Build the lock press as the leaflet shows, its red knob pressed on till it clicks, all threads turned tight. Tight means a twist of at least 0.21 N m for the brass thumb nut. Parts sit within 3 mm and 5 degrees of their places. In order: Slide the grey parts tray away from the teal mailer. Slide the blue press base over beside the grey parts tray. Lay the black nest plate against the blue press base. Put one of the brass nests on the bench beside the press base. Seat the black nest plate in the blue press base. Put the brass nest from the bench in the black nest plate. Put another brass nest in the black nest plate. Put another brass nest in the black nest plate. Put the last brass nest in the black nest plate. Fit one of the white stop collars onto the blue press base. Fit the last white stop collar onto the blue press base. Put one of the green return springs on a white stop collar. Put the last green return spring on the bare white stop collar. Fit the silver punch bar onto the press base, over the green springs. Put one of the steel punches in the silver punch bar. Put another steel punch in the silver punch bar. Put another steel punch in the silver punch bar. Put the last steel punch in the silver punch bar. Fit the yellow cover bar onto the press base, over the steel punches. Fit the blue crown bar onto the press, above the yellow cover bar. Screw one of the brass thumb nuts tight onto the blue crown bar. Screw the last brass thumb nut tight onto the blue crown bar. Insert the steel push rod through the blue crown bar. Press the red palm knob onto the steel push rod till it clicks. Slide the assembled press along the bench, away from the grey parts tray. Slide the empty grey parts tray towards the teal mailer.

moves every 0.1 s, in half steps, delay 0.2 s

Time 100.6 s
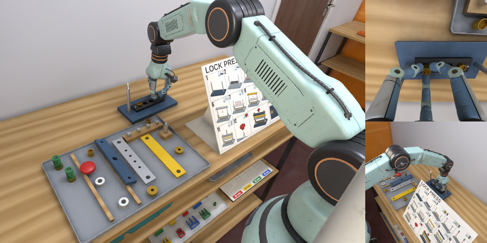C540 R489641460496600500402496480018t500484647i516508647m485509647e536544392

hold
Rm500500499
R500492500
R501476499
R499464489
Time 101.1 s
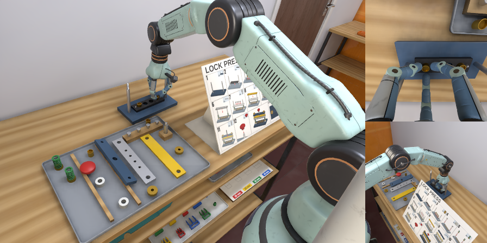C540 R489640460496600500402496480022t500482647i517509647m484509647e536543392

R494464473500504500500
R486474450500508500500t500496500i502502500m497502500
R481486426499510499500
R478494410499512499500
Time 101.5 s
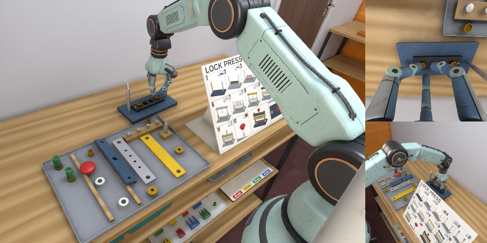C540 R488633454496600501402496483023t500481647i517510647m483510646e536535388

R472498405499512499500
R468500404499512499500i501500500
R465500407499514499500
R461498409499514499500
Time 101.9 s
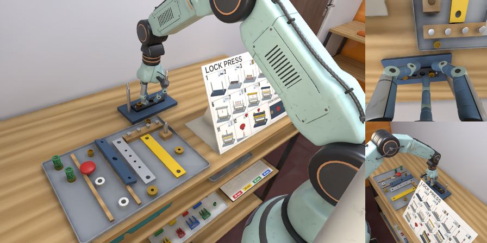C540 R482633434497600501400497492028t500478647i519511647m481511646e533524377

R454500410499514499500
R449500413499514499500
R445500418499514499500
R442498421499514499500
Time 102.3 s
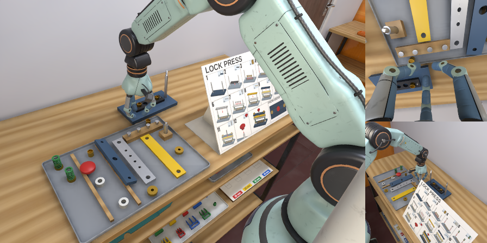C540 R474633416498600501400498502028t500478647i519511647m481511646e530520370

R437500424499514499500
R430500426499514499500
R428500430499514499500
R432502438499512501500
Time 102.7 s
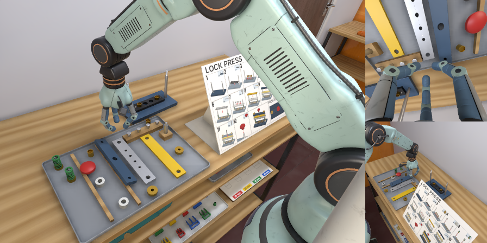C540 R458632397500600501401500514028t500478647i519511647m481511646e521520360

R435504447499512501500
R448510459500510500500
R470520476500506500500
R485520489
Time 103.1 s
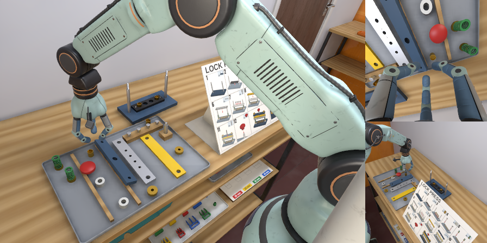C540 R445633385500600500403500523028t500478647i519511647m481511646e514526354

R494510497
hold
hold
hold
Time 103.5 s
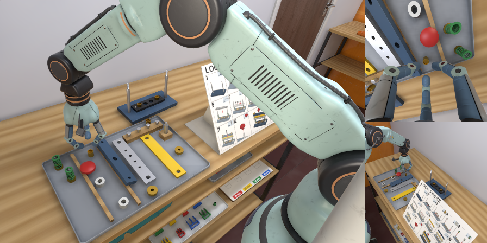C540 R443636384500600500403500524028t500478647i519511647m481511646e512528354

hold
R501514501
R501530501
R500540500
R500544500
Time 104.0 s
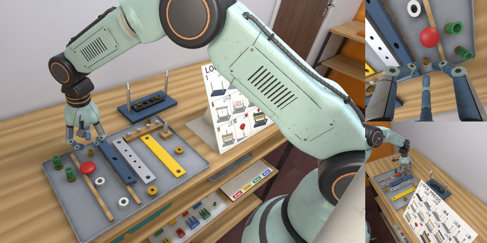C540 R443638384500600500403500524028t500478647i519511647m481511646e512528354

R500538500
R500526500
hold
hold
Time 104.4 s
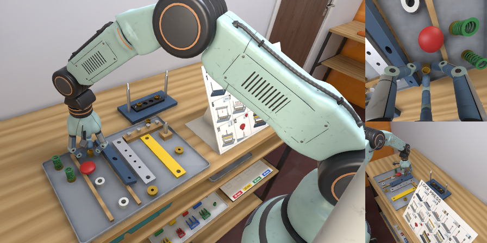C540 R443647384500600500403500524028t500478647i519511647m481511646e509534355

R501500499t500505500i495497500m504498500
hold
R500500500t500505500i495497500m504497500
Rt500505500i495497500m504497500
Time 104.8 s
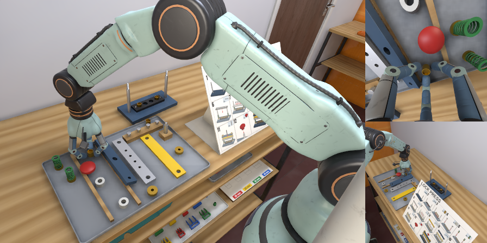C540 R443647384500600500403500524022t500481647i516509647m483510647e509534355

Rt500505500i495497500m504497500
Rt500503500i497498500m504498500
Rt500503498i496498497m504498498
Rt500505497i493496495m506497496
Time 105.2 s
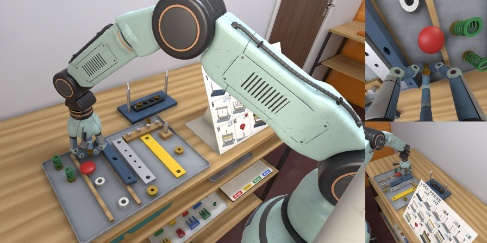C540 R443647384500600500403500524015t500485647i513508648m486508647e509534355

Ri493496496
Rt500504498i494497497
hold
hold
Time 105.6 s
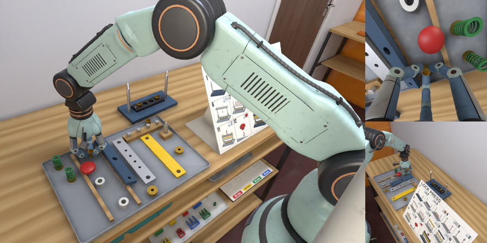C540 R443647384500600500403500524014t500485647i512507647m486508646e509534355

R500480500
R501458501
R512434508500496500500
R522422517500492500500
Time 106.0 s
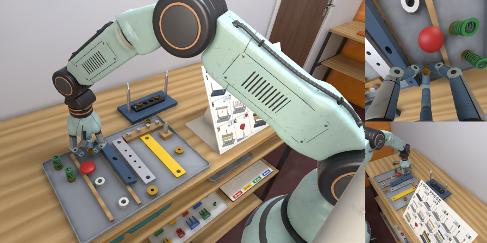C540 R443643384500600500403500524014t500485646i512507647m486508646e510531355

R541424532500486500500
R560440546499480499500
R573456560500476497500
R577472567501474499500
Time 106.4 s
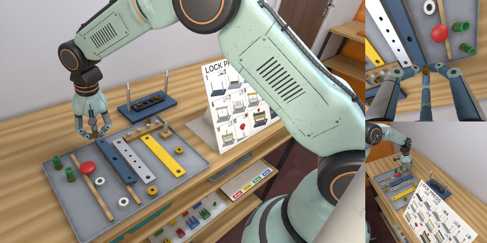C540 R452628390499600500401499514014t500485646i512507647m486508646e519520356

R572480576501472499500
R564480582501472499500
R554482586501472499500
R546482592501472499500
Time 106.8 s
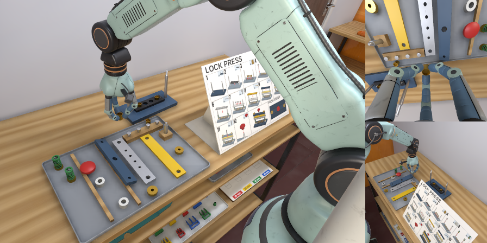C540 R467622407500600501400500493014t500485646i512507647m486508646e529514362

R533482597500474497500
R525484601501476499500
R519492601501476499500
R515502597501476499500
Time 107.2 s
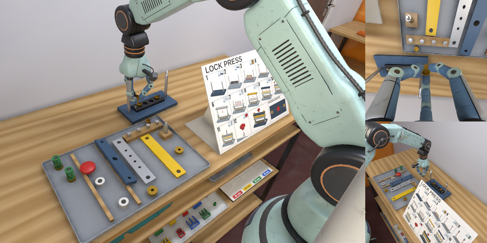C540 R476618428500600501404500473014t500485646i512507647m486508646e532519372

R512526586501480499500
R508552569503484500500
R505576545501490501500
R501586525501494501500
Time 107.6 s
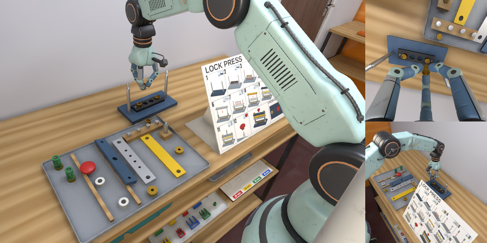C540 R479624447501600501409501458014t500485646i512507647m486508646e531533383

R499572510
R500552503
R500528500
hold
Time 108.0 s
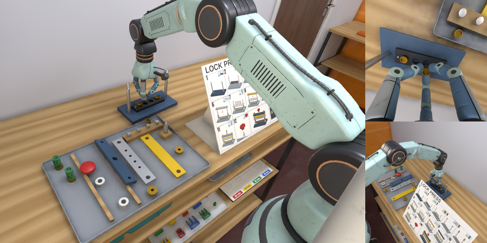C540 R479639450501600501410501455014t500485646i512507647m486508646e529542387

hold
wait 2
R500502500
R501502499501500501500
R501502499502500504500
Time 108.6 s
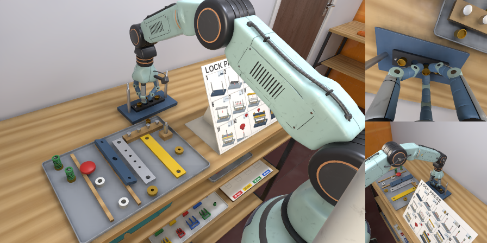C540 R479640450501600501410501456014t500485646i512507647m486508646e529543387

hold
R500504500
R500508500501502501500
R500512500i495496498m505497498
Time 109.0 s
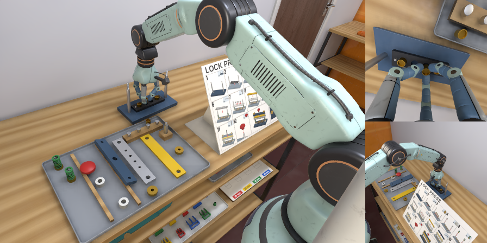C540 R479640450499600502410500456014t500485646i512507647m486508646e530542387

R500512500500500500500
hold
hold
hold
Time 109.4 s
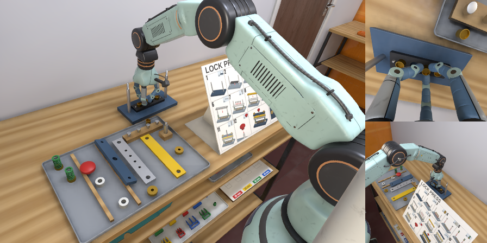C540 R479643450498600503410500456014t500485646i513507647m486508646e529542387

Rt500502499i497498499m502498499
Rt500501500i499500500m501500500
Rt500498500i502501500m498501500
Rt500497500i503502500m498502500
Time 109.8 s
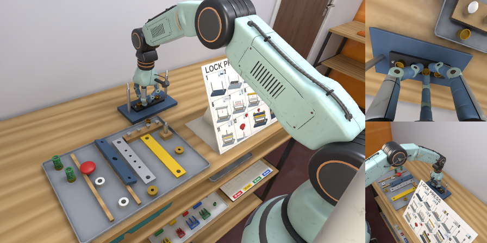C540 R479643450498600502410500456015t500485647i513507647m486508646e529542387

hold
Ri502501500
R500490500m500499500
R501474499m500499500
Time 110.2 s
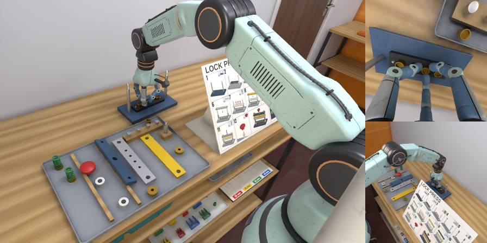C540 R479643450498600502410500456020t500482647i515508647m484509647e529542387

R502460491500504500500i501501500
R504456477500508500500
R508464459497516500500t500499500i501501500m500501500
R511480437496524499500
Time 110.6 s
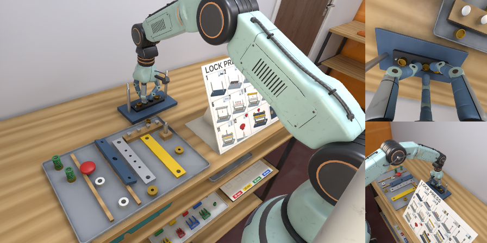C540 R479637449498600503409500458021t500482647i516509647m484509647e531536385

R512496427497530497500
R514508424497532497500
R514512434497528497500
R509512451499520499500
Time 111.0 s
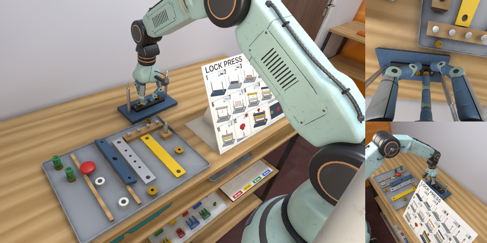C540 R482633435499600501403500476022t500481647i516509647m484509647e532524377

R504508469497512500500
R504502487
R501500499
R500500500500500500500
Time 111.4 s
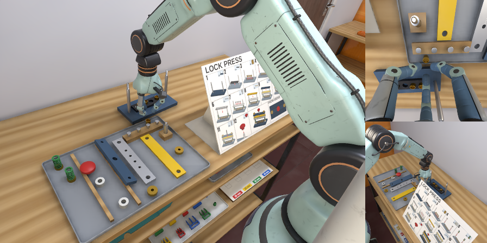C540 R483635426500600500401500489022t500481647i517509647m484509647e533521374

hold
hold
hold
R500514503
R500530503
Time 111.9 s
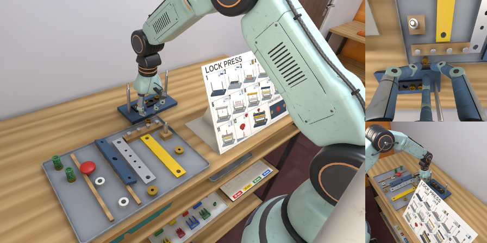C540 R483635426500600500401500489022t500481647i517509647m484509647e532521374

R500540503
R500544503
R500536503
R500524500501500499500
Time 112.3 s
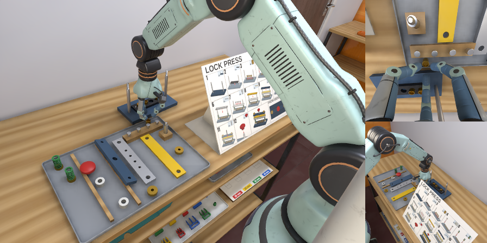C540 R484642426500600500401500489022t500481647i517509647m484509647e530526377

R500512500
hold
hold
Rt500505500i495497500m504497500
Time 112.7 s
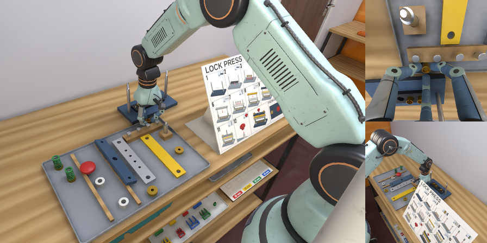C540 R483647426501600500401501489022t500481647i517509647m484509647e529528378

hold
Rt500505500i495497500m505497500
Rt500502499i497498498m503498498
Rt500504497i494496496m507496496
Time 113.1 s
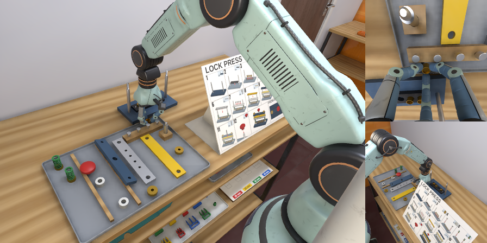C540 R483647426500600501401500489017t500484647i514508648m485508648e530527378

hold
Ri497497498
hold
hold
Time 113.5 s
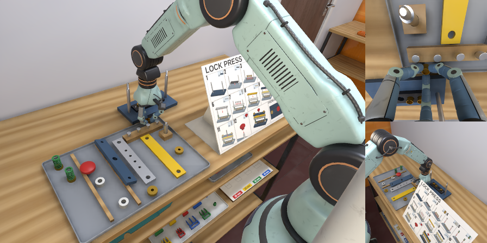C540 R483647427500600501401500489015t500485646i512507646m485508647e530528378

R501482499t500503499
R501464501
R501450514500498500500m505497497
R500448533500494500500t500503499i498499499m504497498
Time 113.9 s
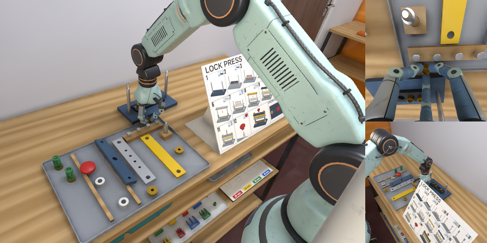C540 R484643427500600501401500489014t500485646i512507646m487508646e531525377

R500458559501490501500m503497498
R500470581501486501500
R502486591501484501500i497498499
R502496588504484501500
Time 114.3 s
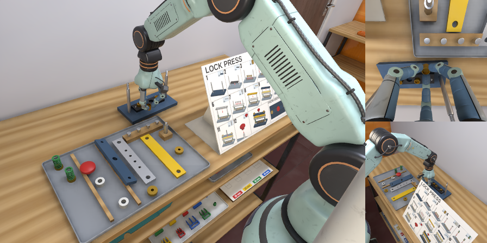C540 R484634438500600501402500482015t500484646i513507646m487508646e533527380

R501508571504488501500m504497498
R500520548503492500500t500504498i496497498
R499530526
R499532510t500503499i497498499m503497499
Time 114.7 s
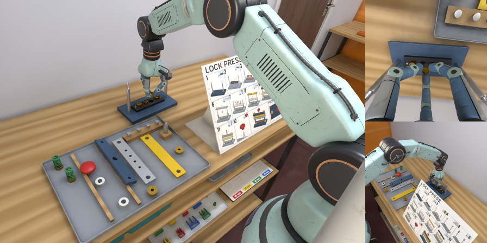C540 R484635454499600503404500473015t500484646i513507646m487508646e533538387

R500520503501500501500m503497498
hold
R501500499
hold
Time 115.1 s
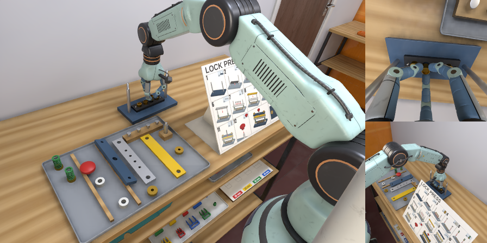C540 R484640455499600503404500472015t500484647i513507647m487507646e532541389

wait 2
R500502500
R500504500497500500500
R500506500
R500506500
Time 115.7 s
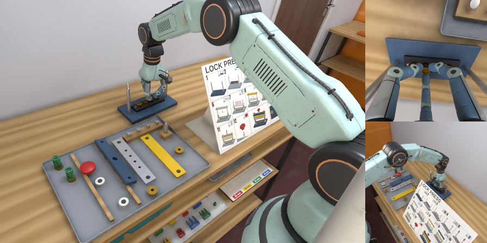C540 R484640455499600503404500472015t500484647i513507647m487507646e532542389

R500506500
R500508500
R500510500
R500512500
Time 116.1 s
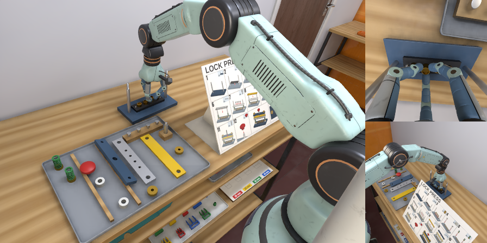C540 R484641455499600502404499472015t500484647i513507647m487507646e532543389

hold
hold
R500502500i498499499m502498499
Rt500501500i499500500m501499500
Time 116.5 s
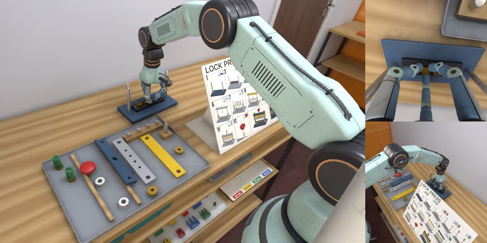C540 R484643455499600502404499472015t500484647i513507647m486507646e532543390

Rt500499500i501501500m499501500
Rt500497500i503501500m498501500
hold
Ri502501500
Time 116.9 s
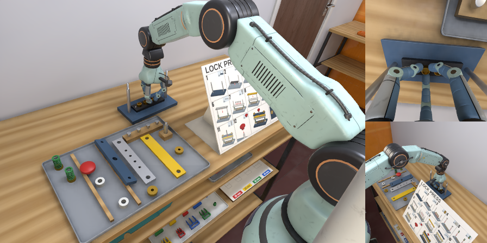C540 R484643455499600502404499472016t500484647i513507647m485508647e532544390

R500498500m500500499
R500482500
R500460497
R499440483i501501500
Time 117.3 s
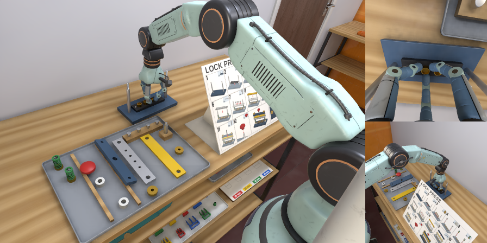C540 R484643455499600502404499472019t500482646i515508646m484509646e532543389

R498432466499504501500t500494500i506504500m494504501
R495442439499508499500t500493500i507505500m493504501
R494462414499512499500t500494500
R492482401500514500500m497502500
